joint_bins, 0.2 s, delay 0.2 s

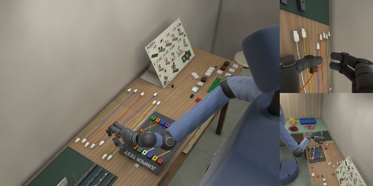R joints 43 35 -94 109 43 -62 53, 764 -30 95, 85 11 -51, 52 -3 86, 19, tips 0 -22 159, 15 20 160, -15 20 160. Torso joints 845. Base. Camera -81 654 1445, 49 -52 -69, -73 -68 -1

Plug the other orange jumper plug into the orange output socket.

127 127 150 126 62 124 126 32 128 128 128 128 128 128 128 128 128 128 128 128 128
